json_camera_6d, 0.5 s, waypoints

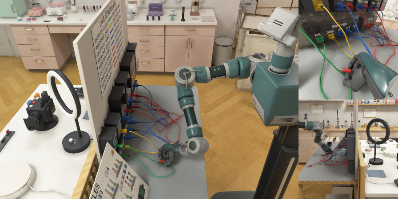R 60 301 1250, -48 83 30, -43 -52 74, 6, tips 17 32 107, 18 62 108, 6 44 75, -10 40 66, -21 39 60. Base. Camera 972, -3 -81 -58
{"arm": {"position": [0.060, 0.301, 1.250], "rotation": [-0.766, -0.223, -0.603, -0.430, -0.518, 0.739], "gripper": 0.006, "thumb": [0.017, 0.032, 0.107], "index": [0.018, 0.062, 0.108], "middle": [0.006, 0.044, 0.075], "ring": [-0.010, 0.040, 0.066], "little": [-0.021, 0.039, 0.060]}, "base": [0.000, 0.000, 0.000]}

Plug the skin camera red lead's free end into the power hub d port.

{"arm": {"position": [0.059, 0.301, 1.250], "rotation": [-0.751, -0.251, -0.611, -0.430, -0.515, 0.741], "gripper": 0.000, "thumb": [0.018, 0.036, 0.105], "index": [0.019, 0.055, 0.106], "middle": [0.006, 0.044, 0.074], "ring": [-0.010, 0.040, 0.065], "little": [-0.021, 0.039, 0.059]}, "base": [0.000, 0.000, 0.000]}
